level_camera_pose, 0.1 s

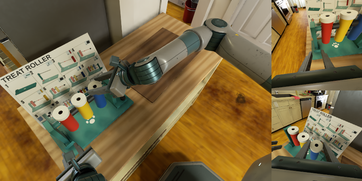R -164 527 361, -78 59 19, 24 0 97, 56. L -244 635 133, -53 67 51, 69 0 72, 40. Base. Camera 1623, 0 84 54, 100 0 0
R459632340422559519524500597056 L439659283447567551569500572040 B500500500

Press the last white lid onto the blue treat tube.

R459632340422559519524500597046
